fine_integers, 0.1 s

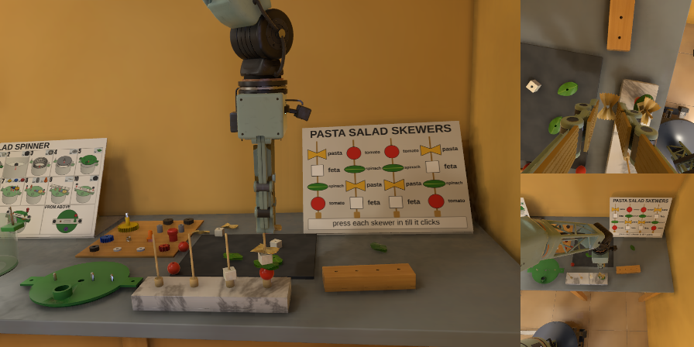R 741 238 144, -3 3 -100, -53 -85 -1, 30. Base. Camera 405 -496 404, 40 89 -21, 90 -42 -6
74113,23788,14367,-29989,8517,521,2961,0,0,0

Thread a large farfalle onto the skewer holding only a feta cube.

70961,23299,16067,-29285,11161,436,0,-7,9,-1
